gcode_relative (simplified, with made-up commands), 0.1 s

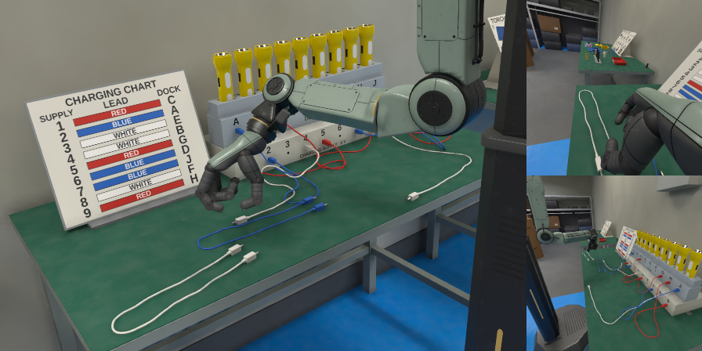R 392 176 106, -29 31 -91, 72 70 0, 17, tips 22 31 129, 23 82 130, 8 53 89, -14 48 79. Base. Camera -315 828 599, 63 -67 -40, -75 -66 -7

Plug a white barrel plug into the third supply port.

G91 G1 X-0.7 Y0.6 Z-1.6 A0.0 B0.0 C3.0 S17.3
